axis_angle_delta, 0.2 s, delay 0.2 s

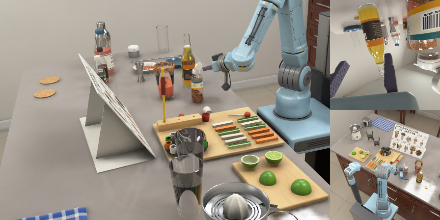R 439 -36 126, 51 -78 -37, 84 55 -1, 71. Base. Camera 930 1490 714, -18 -89 -43, -97 23 -8

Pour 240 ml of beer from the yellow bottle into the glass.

position: 1.1 -4.2 -0.4; rotation: 0.13 -0.04 0.99 5.5
base: 0.0 0.0 0.0
